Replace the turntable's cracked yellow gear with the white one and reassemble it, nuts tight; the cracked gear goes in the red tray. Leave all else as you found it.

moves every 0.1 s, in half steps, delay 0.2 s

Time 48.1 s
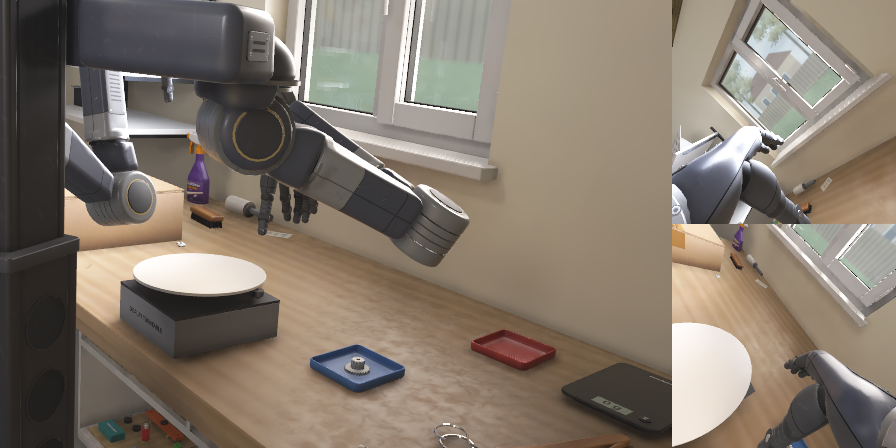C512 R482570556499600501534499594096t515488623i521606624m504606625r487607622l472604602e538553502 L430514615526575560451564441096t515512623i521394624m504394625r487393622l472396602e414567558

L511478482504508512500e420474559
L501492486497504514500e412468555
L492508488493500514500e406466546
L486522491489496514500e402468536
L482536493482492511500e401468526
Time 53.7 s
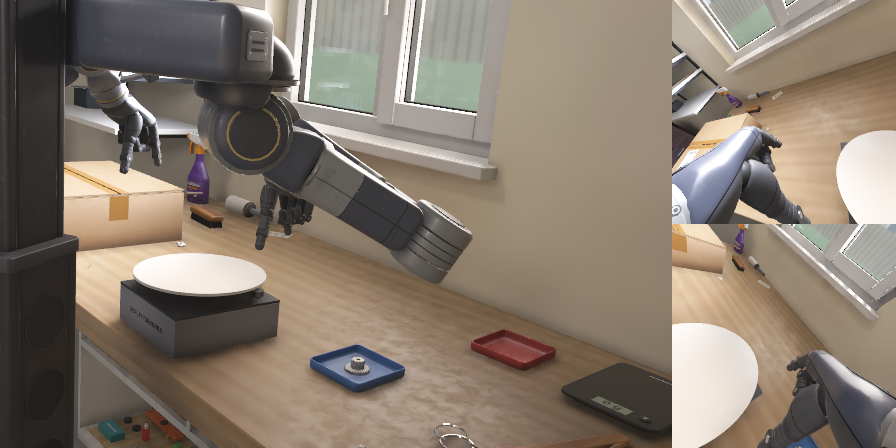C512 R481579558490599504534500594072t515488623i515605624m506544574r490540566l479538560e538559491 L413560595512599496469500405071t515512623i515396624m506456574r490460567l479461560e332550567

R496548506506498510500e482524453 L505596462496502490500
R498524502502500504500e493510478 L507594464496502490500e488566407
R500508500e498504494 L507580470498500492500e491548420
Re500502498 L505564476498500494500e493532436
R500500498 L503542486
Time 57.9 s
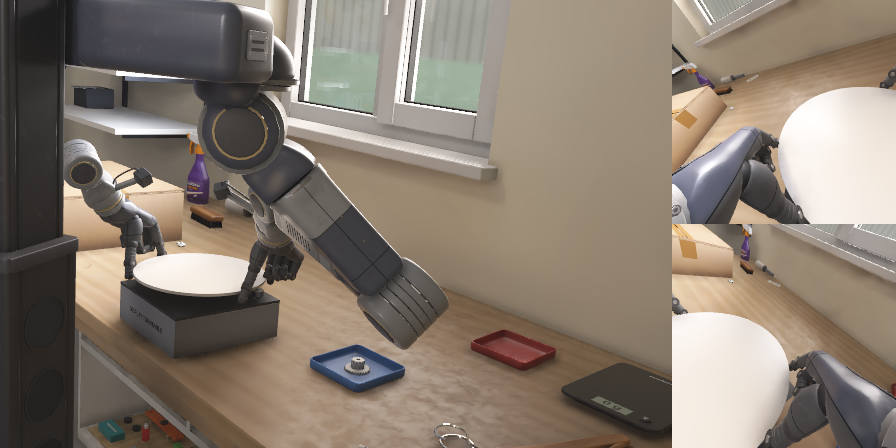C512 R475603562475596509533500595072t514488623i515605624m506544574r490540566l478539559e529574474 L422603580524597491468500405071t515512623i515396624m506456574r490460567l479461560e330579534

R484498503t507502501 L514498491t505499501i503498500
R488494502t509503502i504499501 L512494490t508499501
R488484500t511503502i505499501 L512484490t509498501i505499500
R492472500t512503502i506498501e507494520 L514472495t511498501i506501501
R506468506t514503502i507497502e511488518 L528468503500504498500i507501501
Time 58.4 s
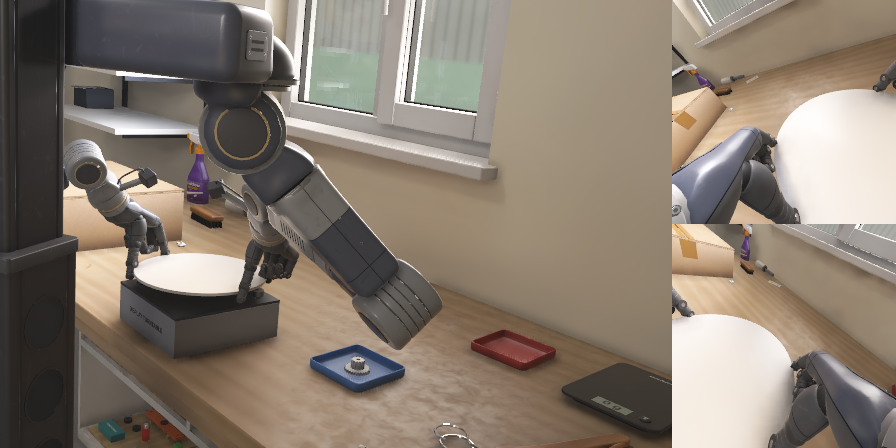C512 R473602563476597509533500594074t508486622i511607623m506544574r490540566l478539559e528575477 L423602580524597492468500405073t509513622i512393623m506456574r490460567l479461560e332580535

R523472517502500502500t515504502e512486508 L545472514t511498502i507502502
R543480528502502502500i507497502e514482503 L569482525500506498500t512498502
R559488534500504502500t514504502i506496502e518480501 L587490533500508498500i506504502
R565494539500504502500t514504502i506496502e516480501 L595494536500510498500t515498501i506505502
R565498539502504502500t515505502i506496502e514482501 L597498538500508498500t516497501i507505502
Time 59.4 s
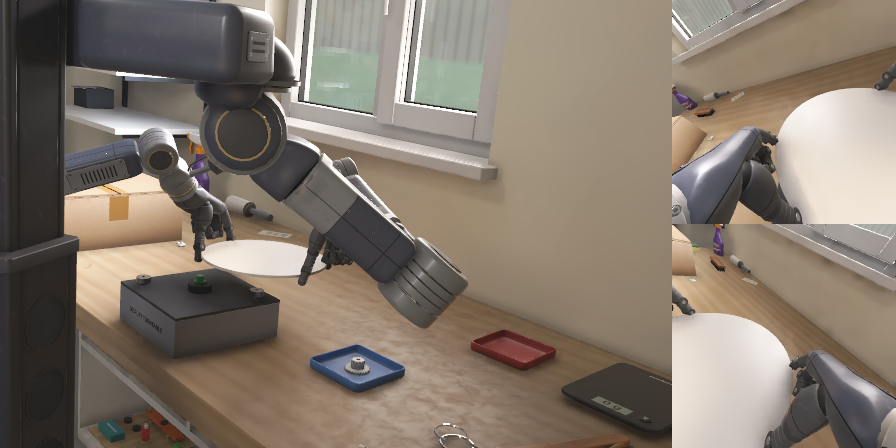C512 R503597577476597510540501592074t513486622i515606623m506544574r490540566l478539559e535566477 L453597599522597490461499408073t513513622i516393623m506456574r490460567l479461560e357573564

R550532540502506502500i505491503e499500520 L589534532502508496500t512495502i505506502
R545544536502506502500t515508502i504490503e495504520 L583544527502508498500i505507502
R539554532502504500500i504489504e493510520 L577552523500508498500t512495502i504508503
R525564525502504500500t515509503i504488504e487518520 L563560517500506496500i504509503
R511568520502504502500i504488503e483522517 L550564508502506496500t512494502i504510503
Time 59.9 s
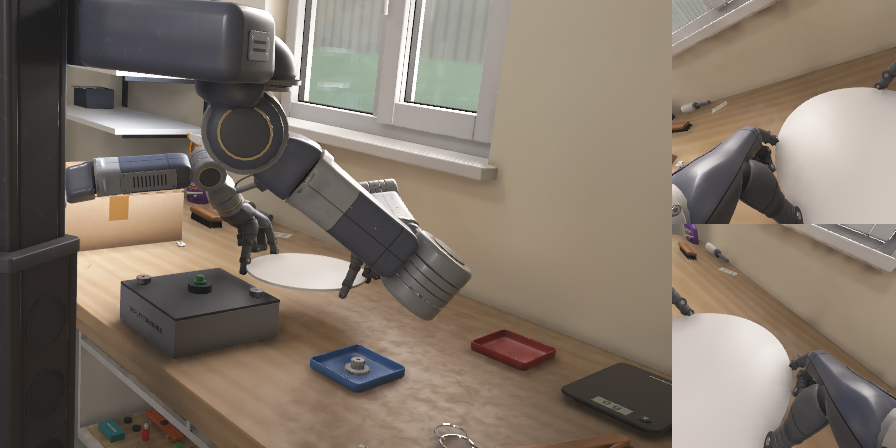C512 R522607587477597511545501589073t515486622i516604624m506544574r490540566l478539559e536565479 L474607611522597488456499410073t513513622i516394623m506456574r490460567l479461560e375567571

R495556514502504502500t514511503e483520513 L534554499502506496500i504511503
R484542507 L522540491
R480528505t514513504 L517526487t512492503i504511503
R480520505t514513504 L517518485i504511503
R480508507t514514504i503490503 Lt512491503i504511503
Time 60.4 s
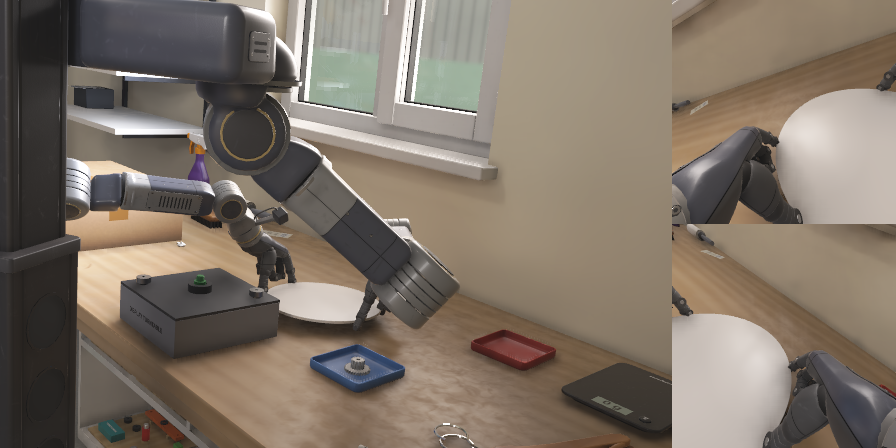C512 R530623590477597512548501588073t515484622i516601625m506544574r490540566l478539559e532569481 L482623616521597487453499412072t513514622i516397624m506456574r490460567l479461560e384568570

Rt514515504 L515504485t512490504
R480504509500500502500i503489503 L515504487t513489504
Rt514515504
Lt513488504
Rt515516504 Lt514488504
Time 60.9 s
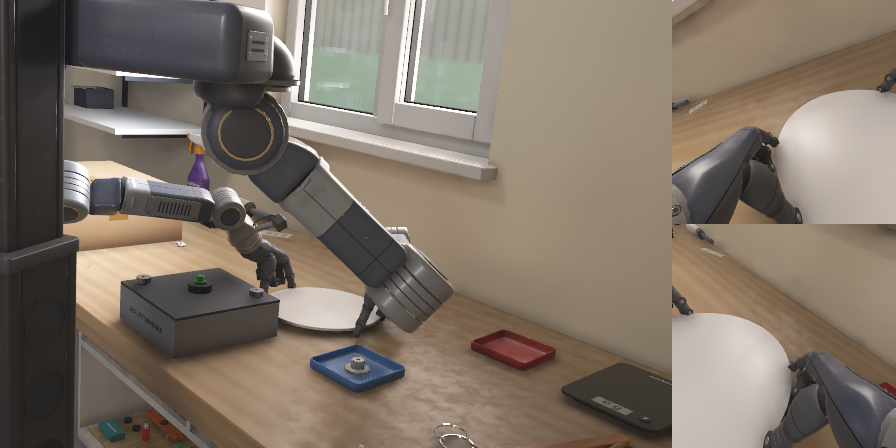C512 R530625590478597513548499588073t515485622i516602625m506544574r490540566l478539559e531571481 L482625616522597489453501412073t512515622i515398625m506456574r490460567l479461560e385569570

R482502505 L512504488t514487504
R488502502t515517505 L506502490t514487504
R494502500 L500502494
R500502496t513517504 L494502498t513487504
R506500494t511516504i501489502 L490500500
R508496492 L488498502
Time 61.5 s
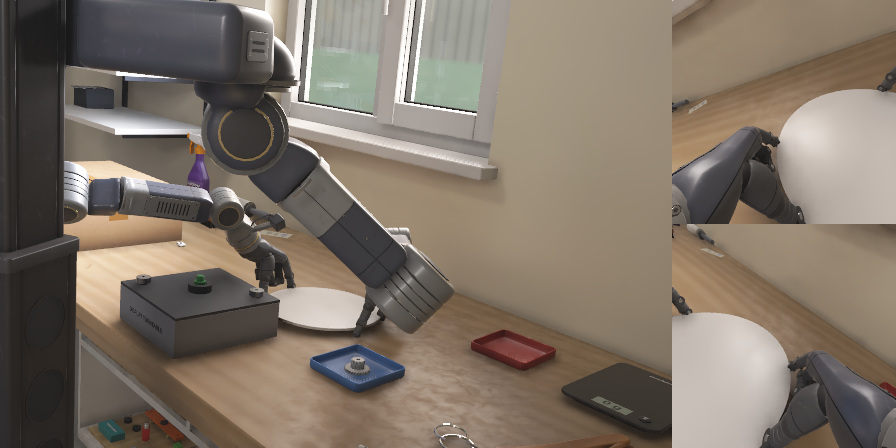C512 R530625589478597513548499588070t518487623i517602625m506544574r490540566l478539559e532570481 L481625617523597488452501412071t516513623i517398625m506456574r490460567l479461560e384569570

R508490492t504509502i500491502 L488490502t504493502
R506482492t502503500i499494501 L488480502t503496501e490490510
R506470494t500498499i498499500e512484498 L492470502t501501500
R502460496t498494499i498510498e514480501 L494460502t499504499i499500500
R500466498t493491498i498513497e510484502 L496466500t491507498i497492498
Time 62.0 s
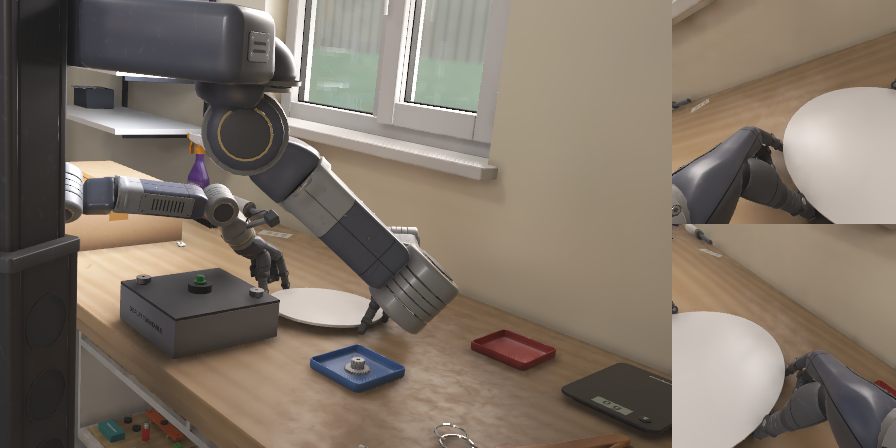C512 R533624588477596513548500588052t526501627i518592627m506544574r490540566l478539559e532570479 L478623618523597488452500412055t525502626i519407627m506456574r490460567l479461560e381569570

Rt491490497i499510497 Lt490508498i496488497
R498496500t492493498 L498494500t492506498i497489497
Ri500503499 Li499494498
R498498498
Rt499499500
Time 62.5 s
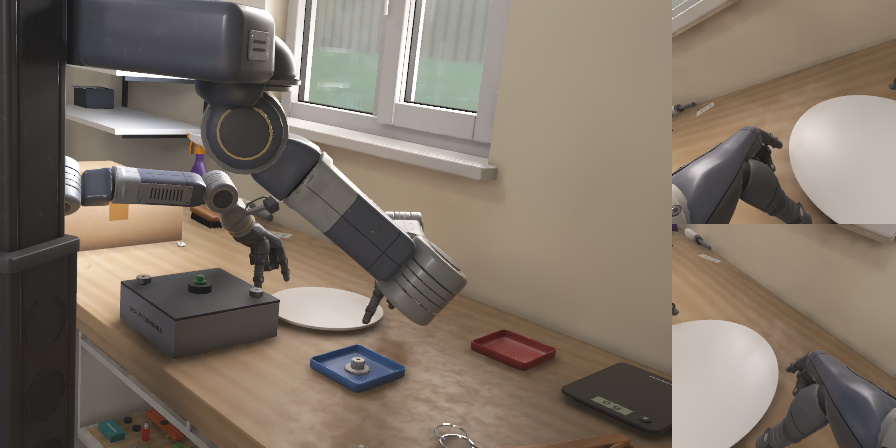C512 R534618587477596513548500588068t517490624i516602625m506544574r490540566l478539559e535567478 L478617618523597488452500412069t517511624i516397625m506456574r490460567l479461560e380567572

Li500499500
hold
hold
L496500500
hold
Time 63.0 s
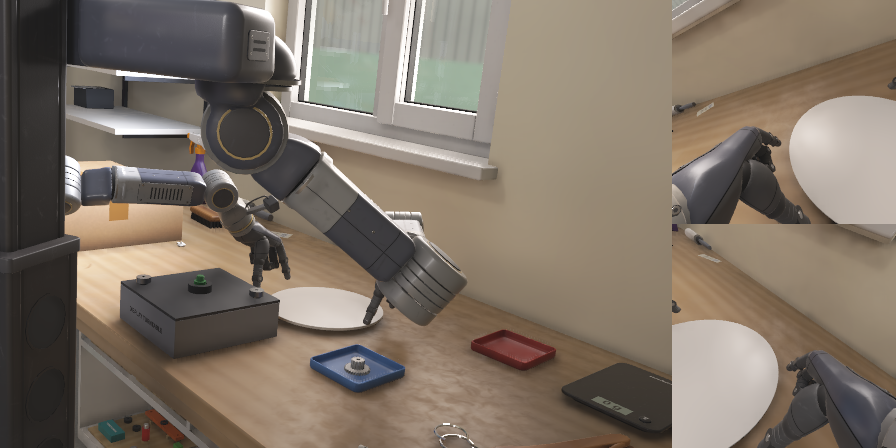C512 R534617587477596513548500588072t515488623i515605624m506544574r490540566l478539559e535567478 L478617618523597488452500412071t515512623i515394624m506456574r490460567l479461560e380566572

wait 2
Lm500500501
Li502500500m500499511
Li505500501m499491532
Li507499500m499462546
Li506499500m501441536
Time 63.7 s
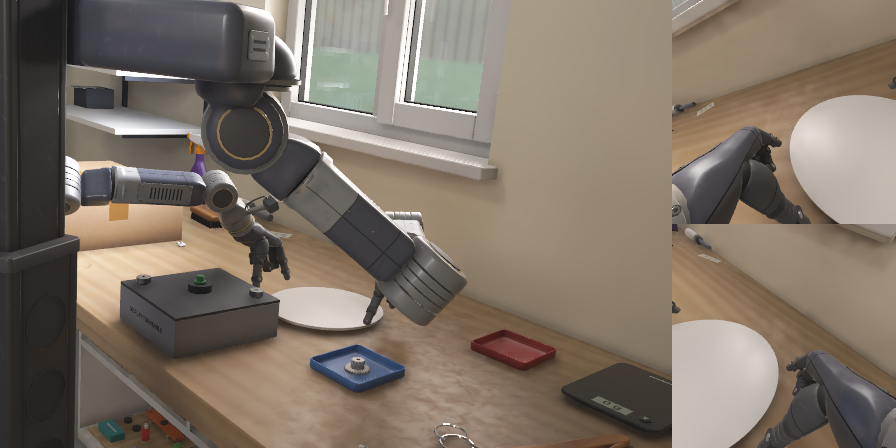C512 R534618587477596513548500588072t515488623i515605624m506544574r490540566l478539559e535567478 L478617618523597488452500412071t515512623i517396624m506457582r490460567l479461560e380567572

Lm501449516
Li501500500m501476501
Lm500491500
hold
Rm500500501
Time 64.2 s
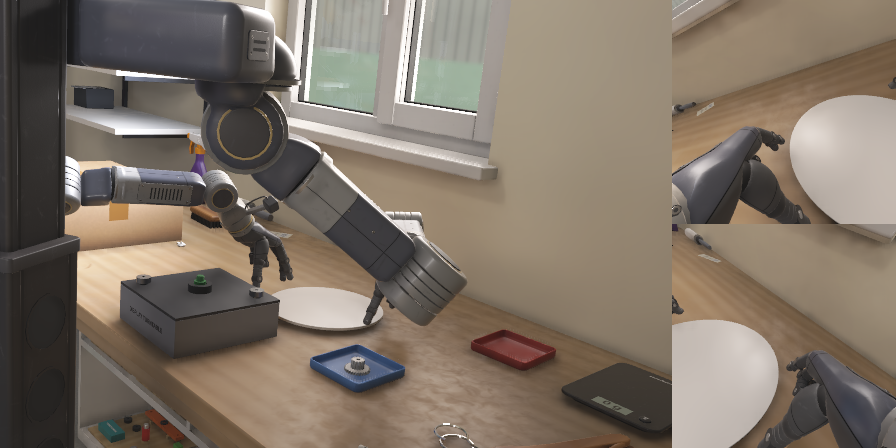C512 R534618587477596513548500588072t515488623i515605624m506544574r490540566l478539559e535567478 L478617618523597488452500412096t515512623i524395624m506397625r490460567l479461560e380567572

Ri502501500m500501511
Ri505501500m499511532
Ri507501500m499539546
Ri506500500m501559536
Rm501549516
Rm501527502
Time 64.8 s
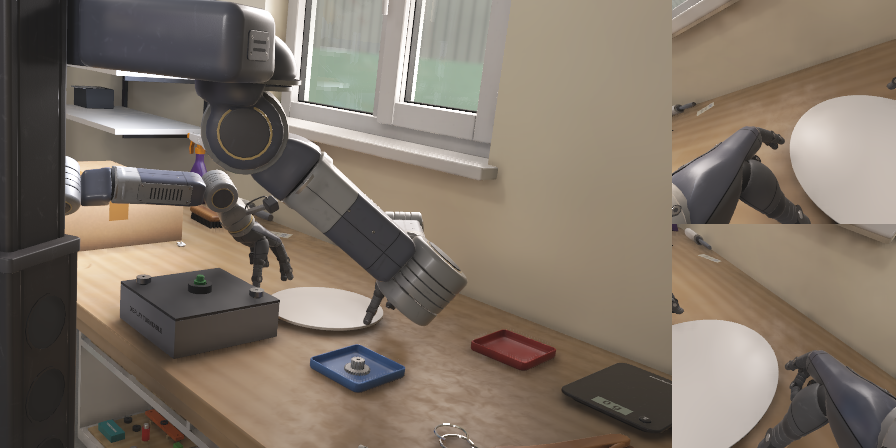C512 R534618587477596513548500588078t515488623i520605625m505556609r490540566l478539559e535567478 L478617618523597488452500412096t515512623i524394624m506394626r490460567l479461560e380567572

hold
hold
R476490493500496498500t500509502i500495500m500490500 L496480498502518498500t500492501i500512501m500508499
R453484484498492494500t500516502i500491500m500488500 L494460494506536498500t500489501i500516501m500512499
R429478477498488490500t500515501m500488500 L484446489508548498500t500486501i500513501m500511500
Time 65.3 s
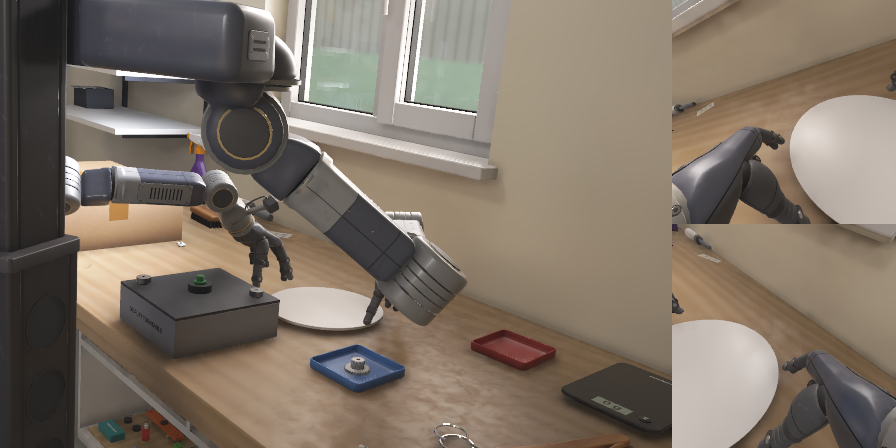C512 R534618587477596513548500588096t515488623i523601626m506606625r490540566l478539559e535567478 L478617618523597488452500412096t515512623i524394624m506394626r490460567l479461560e380567572

R415472473496486490500t500510500m500488500e500502494 L473442479508558498500t500488500i500512500m500513500
R407470472496484490500t500508499i501494499m500488500e502498502 L463444473508564498500t500488500i500512500m500513500
R407472472496482488500t500510500i500491500m500488500e500500508 L455454464508566498500t500487500i500510500m500512500
R407474470496484490500t500511500i500490500m500490500e499500516 L452464460508566498500t500490500m500511500
R407472470494484490500t500504500i500490500m500495500 L448472458506564498500t500497500i500504500m500505500
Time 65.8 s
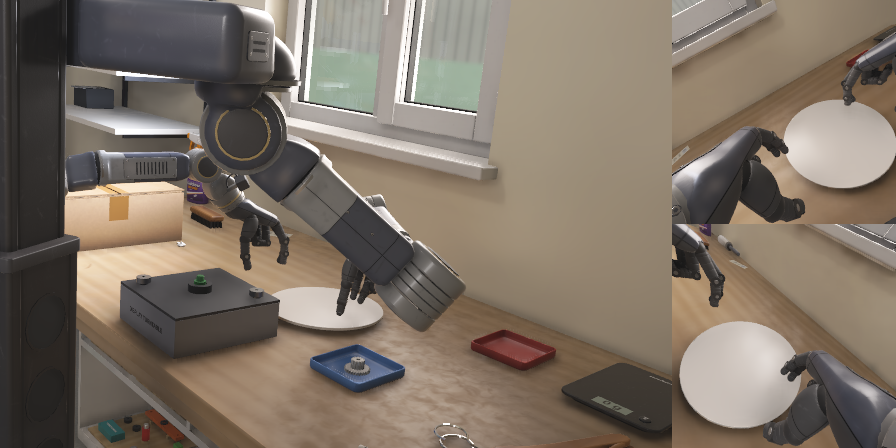C512 R515612581484598508538498593067t515506625i524590626m506587625r490540566l478539559e534568476 L472604614517597485417506444063t515493624i523417626m506413625r490460567l479461560e371562575

R409472470494484488500t500502500i500496500m500497500 L444478456506564498500t500498500m500504500
R409472472496484490500t500498500i500500499 L442486454508566498500t500496499i500504499r500500499l500499499
R409474472496482490500t501513498i500495499m500492498r500500499l500500499 L442492452508566498500t501482497i499509498m500509498r500500497l500499498
R413474473496484490500t500502500i500497500m500499500r499500500l501500500e494496558 L444494452508564500500t500496500i500502500m500502500r500500499l500499500e488492502
R431480477496488492500t501513498i499492500m500495499r500500499l501500499 L444498452508564500500t499504501i501496501m500498501r500500501l500500501e490490504
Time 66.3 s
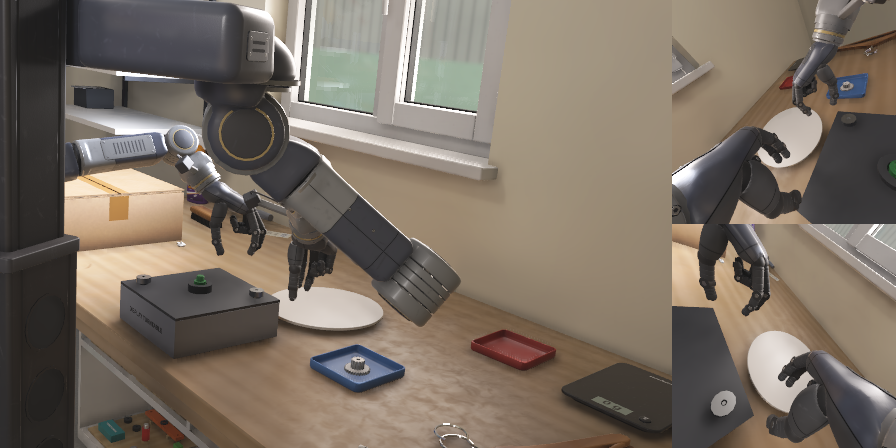C512 R490604573493600503523499597048t515515625i524579626m506577625r490540566l478539559e533568483 L458597603509598485401510503044t515484624i523425625m506423625r490460566l479461560e363562574

R453486484498492494500t499496501i500501501m500503501r500500501l500500501 L442500452508566500500t499509501e492490504
R474492491498496498500i500502500 L442502452506566500500e492492504
R488496494 L442504452506564500500e492492504
R496498496500498500500t500497500 L442506452508564500500
Rr500500499 L442508452508566500500
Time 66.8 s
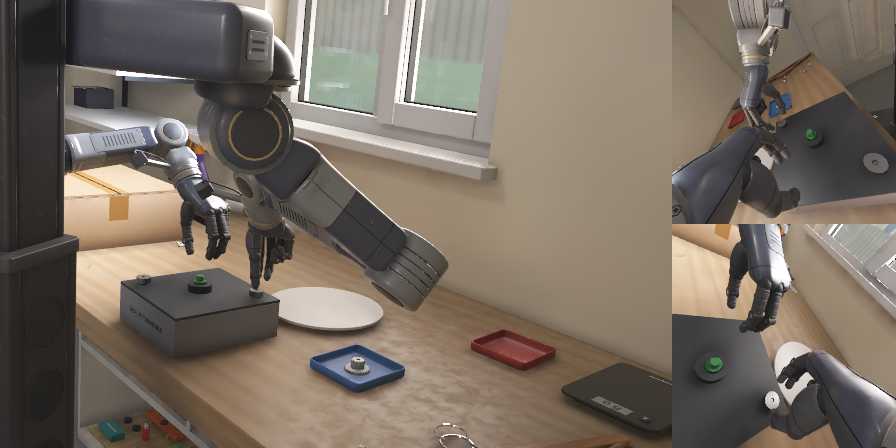C512 R474600568500600500513500599040t515520625i523575626m506575625r490540566l479539560e531568494 L443596591503599490421509560043t515482624i524424626m506424626r490460566l479461560e359560574

L442510452508566500500
L442510452508564500500e484484503
L450510458508554500500e477462513
L461508468506542500500e479454517
L475506481502526502500e492472512
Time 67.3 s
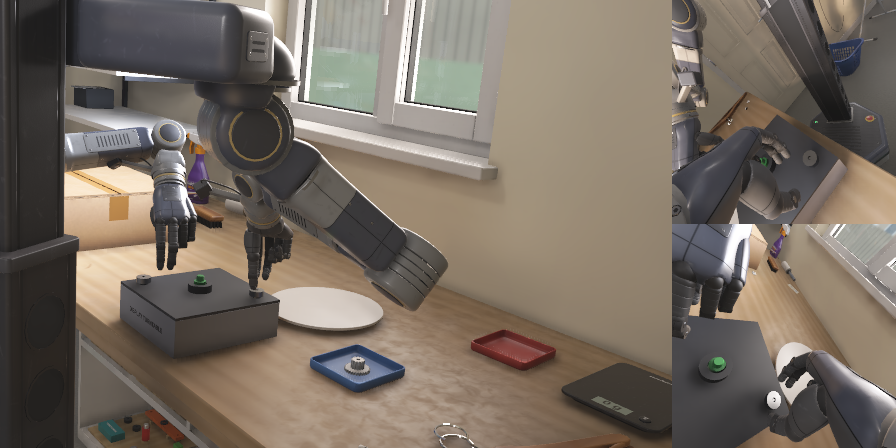C512 R474599568500600500512500599044t515517625i523576625m506576625r490540566l478539560e531568494 L427598578501600497470503595044t515483624i524424626m506424626r490460566l479461560e355558574

L486502489500512502500
hold
hold
hold
hold
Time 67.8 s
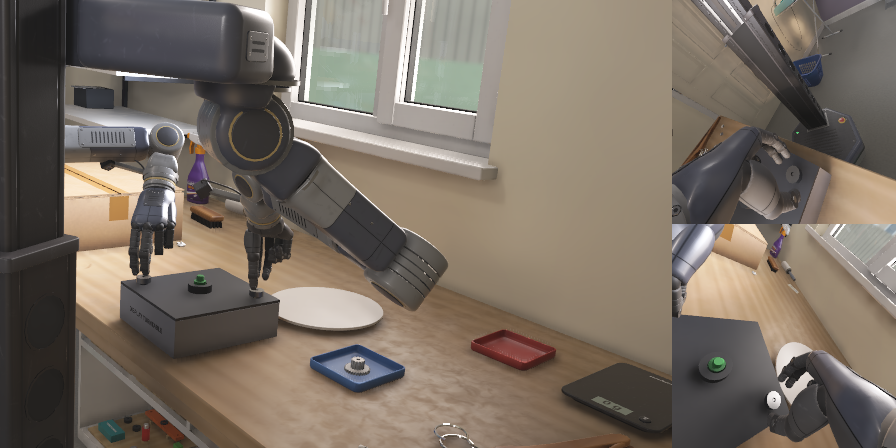C512 R474599568500600500512500599044t515517625i523576625m506576625r490540566l478539560e531568494 L421600574500600500492500600044t515483624i524424626m506424626r490460566l479461560e351552576

hold
L502500498
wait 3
R502514500t500503500i500499500m500499500 L500512496t500496500i500502499m500502499
R502526500t501512498i500494499m500494498r500500498l501500498 L500526494t501487498i499507499m500506498r500500498l500500498
R502526498t500504500i500498500m500498500r500500501l501500500 L500526496t500496500i499502500m500502500r500500499l500500499
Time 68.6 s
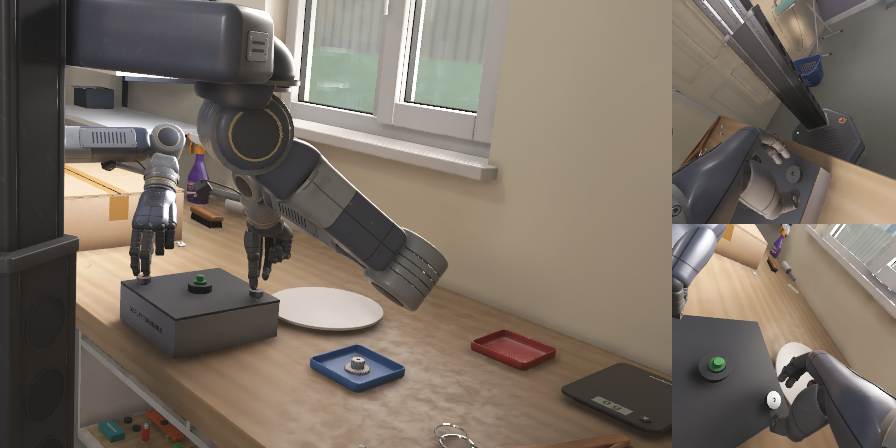C512 R474600568500600500512500599044t515517625i523576625m506576625r490540566l478539560e531568494 L421600574500600500492500600044t515483624i524424626m506424626r490460566l479461560e352553576

R500518498t501512497i500494499m500494498r500500499l500500499 L500518498t501488498i499507499m500506499r500500498l500500498
R500512498t499497501i500500501m500500501r500500501l500500501 L500510498t500504501i500500501m500500501r500500501l500500501
L500504498
Rt499493501 Lt499507502
Rt500497500 L498500500t500503501
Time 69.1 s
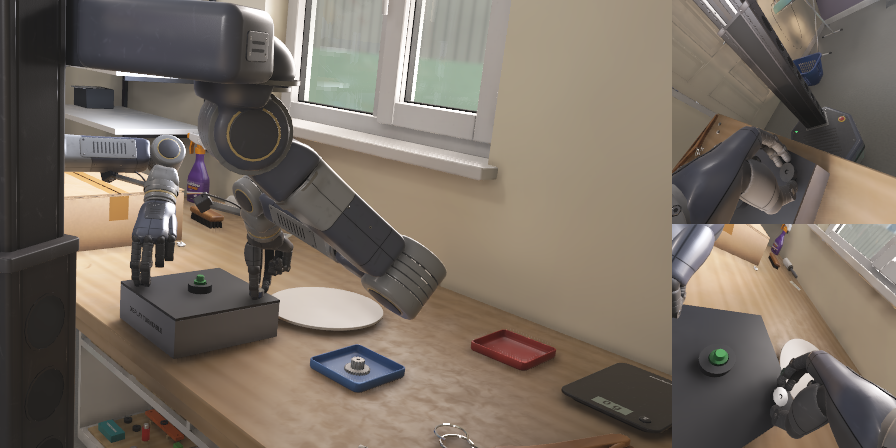C512 R475605568500600500512500599031t515525624i523572625m506571625r490540566l479539559e530570491 L422605573500600500492500600030t515474624i523429625m506429625r490460565l478461559e352555575

Rt500505500i500494500m500496500 Lt500496500i500506500m500504500
Ri500493500m500495500 Lt500493500i500507500m500505500
Ri500493499m500495500 Li500507500m500505500
Rt500505500i500493499m500495500 L500500498t500494500i500507500m500505500
Rt500505500i500494500m500495500 Lt500495500i500502499m500505500
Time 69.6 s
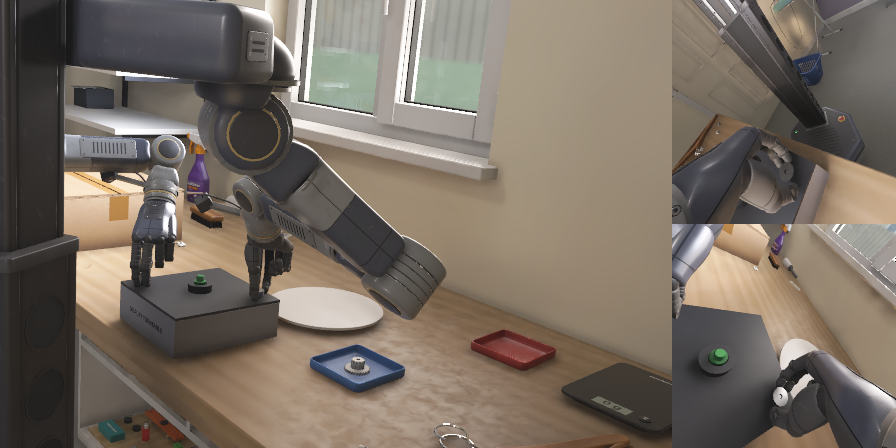C512 R475605568500600500512500599026t515526624i523567626m506568625r490540566l479539560e530570491 L422605573500600500492500600026t515474625i523434626m506432625r490460566l478461559e352555575

Rt500499500i500501500m500495500 Lt500499500m500505500
Rt500499500i500501500m500495500 Lt500494498i500506498m500502499
Rt501508498i499495499m500498499 Lt501483494i499512497m500507496r500500498l501500498
Rt502518495i499489497m500493496r500500497l500500498 Lt502473490i498516495m500512494r500500497
R498500498t502519495 Lt502475491r500500497l501500497
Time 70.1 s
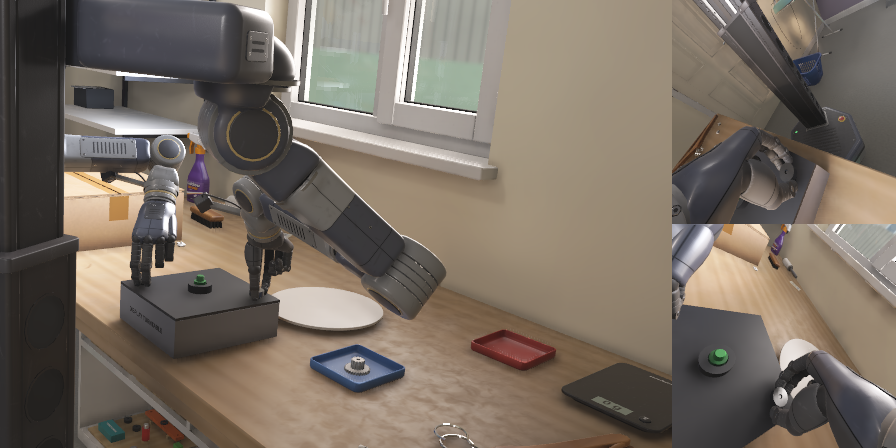C512 R475605568500600500512500599022t515526625i524565626m506562626r490540566l479539560e530570491 L422605573500600500492500600020t515471625i524436626m506435626r490460566l478461559e352555575

Rt502520494i499489497m500492496r500500497l501500497 Lr500500497
Rt503521494i498489497m500491497r500500497 Lt502473490i497516495m499512495r500500497l501500498
Rr500500497l501501498 Lt502472489m499513495r500500497l500500498
Rr500500497l500500498 Lr500500497l500500498
Rt504524492i498488495m499490495r500500497l500500498 Ll500500498
R498500498500494500500t505528490i497485495m499488494l500500498 L500500498502494500500r500499497l500499498
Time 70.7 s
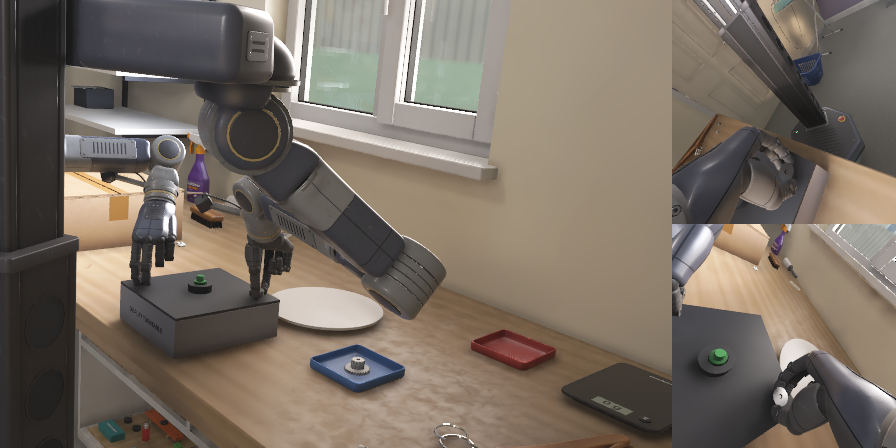C512 R475605568500600500512500599018t514529624i524562626m507562625r490540561l479540556e530570491 L422605573500600500491500600017t516469624i525438626m506437625r490460561l479461555e352555575

R498500498500462500500t505529489i497485494r500501497l500501498 L498500498502462500500e469510483
R498500498500426500500l500501498 L498500498500428500500
R498500498500412500500t503525491i498486495m500491496l500501498e556410490 L500500498500414498500t504472489r499499499l500499498
R498500496500412500500t502522492i498486495m500492496r499501499 L500500498500412498500t507474490i496514495
R498500496500418500500t502525491i498485495m500491496l500501499 L500500498500416500500t508472489i496515494r500499499l500499499e444530440
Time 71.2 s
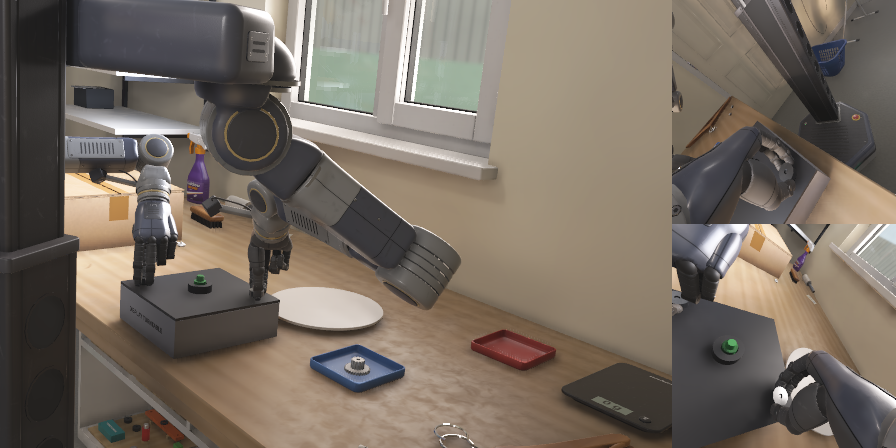C512 R475606568500600500483500599017t516530624i523563626m506560624r490541557l478541553e536563488 L421605573499600500464500593016t512469624i525439626m506437625r490459557l479460552e346558571

R498500496500422500500t502528489i498483494m499489495r500502499e515448529 L500500500500422500500t508475491i496514495m500511495r500499499
R500500498498422500500 L500500500502422500500t507477492i497512496m500510496
R500500498498420500500 L500500498502418500500t506475490i496514495m500511495r500499499
R498498496500430502500t501517495i498490497m500493497 L500500498500430500500t503484495i498509497m500507497
R498498496500460502500t500503500i499498500m500499500r500499500 L500500498500464500500t500497500i500502500m500501500r500501500
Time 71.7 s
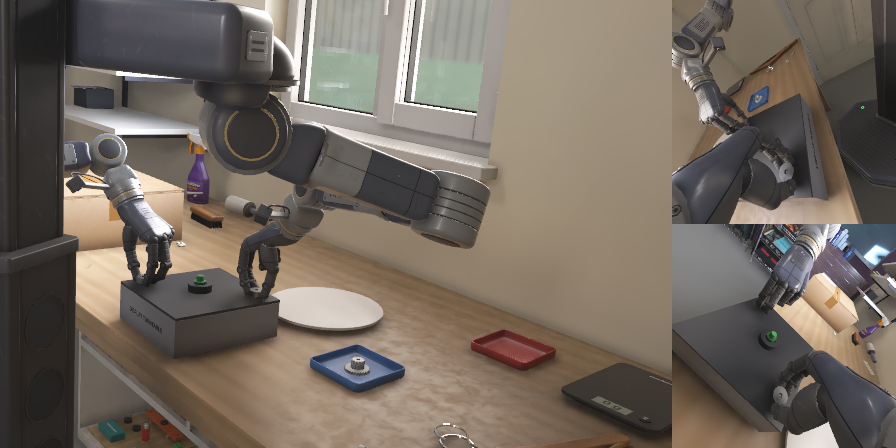C512 R475606569501600500419501559017t515530624i524563626m506561625r490543556l478542551e544545494 L421605573500600500409500540017t514469624i525438626m506437625r490458556l478458551e331567554

Rt500499500i500501500m500501500 L500498498502490500500t499501500i500499500m500499500r500501500
Rt500498500i500503500m500503500 Lt500502500i500497500m500497500
Rt500497499i500503499m500503499 Lt500502499i500496499m500496499
Rt500495500i500506500m500506500r500500502l500499501 Lt500505499i500493499m500494500r500500502l500501501
Rt500491500i500510500m501511500r500500504l500500503 Lt501510500i499489500m500490501r500500504
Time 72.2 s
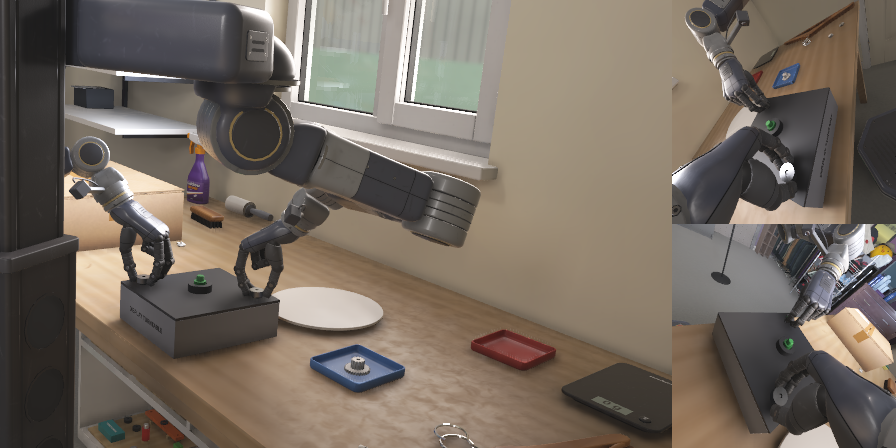C512 R475605569500600500405500530021t515528625i524565626m506563625r490542556l478542551e542547499 L421605573500600501400500509021t514472625i525436626m506436625r490458556l478458551e328571545

Ri500508500r500499503l500499504 Lt501508500r500501507l501502505
Rr500499506 Li499496500l501501504
Rl501498504 Lm501499500r500500504
R494498500r500499504 Lr500500502l500500502
R482500503l501499503 L500498498498500500500r500500502
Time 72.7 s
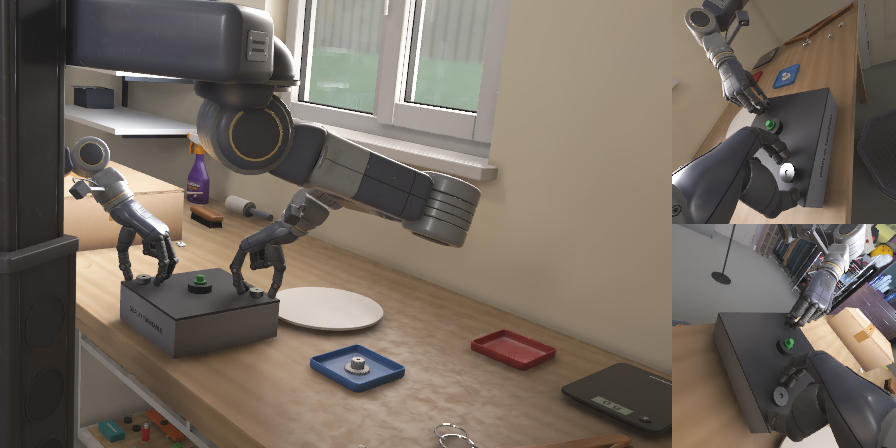C512 R475605568500600500405500530041t515519624i524576626m506575625r491541561l478541555e542547499 L421605573500600501400500509042t515481624i524425626m506425626r490459562l479460555e328570545

R474500511500498500500r500500502l500500502 Ll500500502
R477498525i500499500 L498500500r500501501l500500502
R477498531l500500501e484494541 Lr500501501
R467498523t500506500
R462498504t501508500 L504500496l501500501
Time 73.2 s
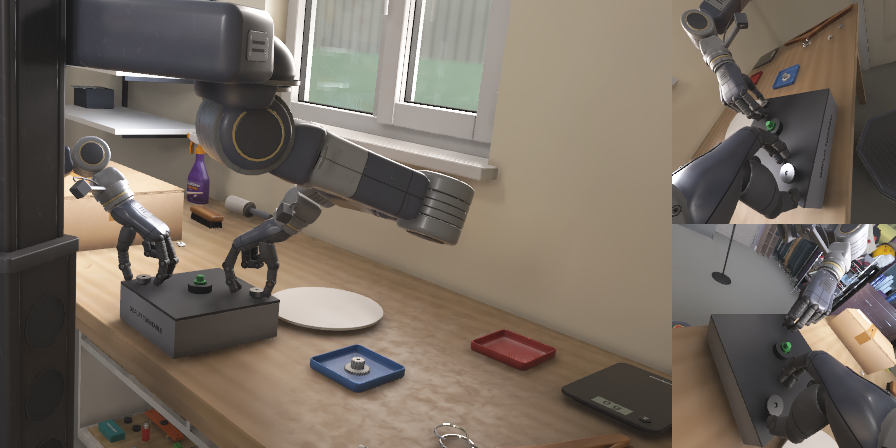C512 R471605572500600500404500529047t515513625i524576626m506575625r491540565l479539559e540547504 L421605573500600500400500509042t515482624i524425625m507425626r490459565l478460558e328570546

R465498483t503508500 L518500495
R477498465t504506500 L529498487
R498500458 L529498473e513502517
R516500461t503500500 L529498467
R529500471t502497500e515496467 L535498475500500500500t502492500
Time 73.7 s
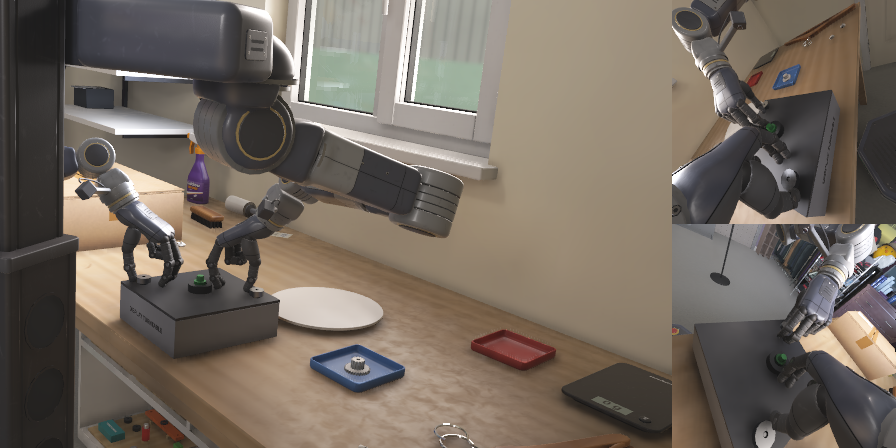C512 R463605572500600500404500529038t514522624i524575626m506575625r491540566l479539560e538546508 L425605573500600500400500509044t514484624i524425625m507425625r490460566l479460559e330571548

R534500491t501496500e511492478 L538498496t501489500
R533500515t499496500 L531500521t499489500
R521500531t498496500 L517500535t498492499
R502500540t495496500 L494502542t498497500m499496501
R486498541t492500500 L479504537t498502500m499495501
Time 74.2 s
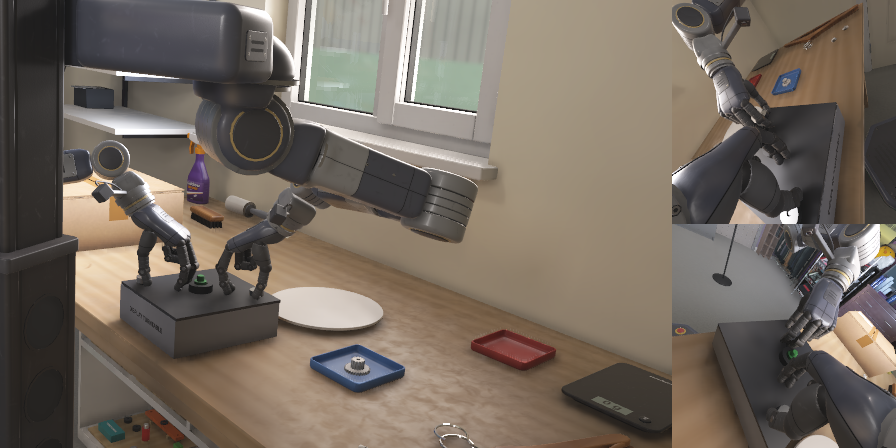C512 R469605567500600500404500529039t520521624i524575625m506575625r491540566l479539560e541546501 L433605569500600500400500509039t517481625i524425625m507428625r490460566l479460559e335571553

R469498529t492506499 L467502521t499504500
R460498506t495508499 L462498499t499506500m500500499
R463496483t499506499 L469498475t500505500
R477496465t501504500e506494492 L486498459t501504501m500501500
R498498458t503502501 L506498456t504503501
